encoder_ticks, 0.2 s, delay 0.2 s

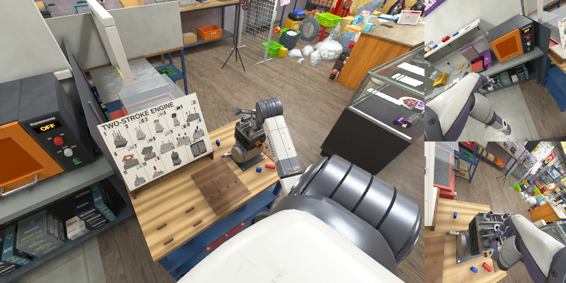R joints 0 26 37 103 11 -82 18, 417 -604 242, 1 0 -100, 65 -76 1, 1, tips 20 36 107, 18 59 108, 7 44 65, -10 41 57, -21 41 53. L joints -13 67 52 118 84 -95 16, 394 466 515, 0 -17 -99, -100 -1 0, 96, tips 15 12 123, 21 -106 124, 4 -106 125, -13 -107 122, -28 -104 102. Torso joints 907. Base. Head -44 47. Camera 106 -55 818, 49 -48 -73, -70 -72 0
2047,2342,2473,3218,2173,1118,2254,1,20,36,107,18,59,108,7,44,65,-10,41,57,-21,41,53,1898,2809,2640,3387,3008,972,2228,96,15,12,123,21,-106,124,4,-106,125,-13,-107,122,-28,-104,102,907,0,0,2048,1546,2582

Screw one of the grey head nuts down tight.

2240,2241,2419,3128,1723,917,2672,0,22,65,82,26,29,82,7,45,62,-10,41,57,-21,41,51,1899,2813,2638,3387,3010,973,2231,96,15,12,123,21,-106,124,4,-106,125,-13,-107,122,-28,-104,102,906,0,0,2048,1547,2582
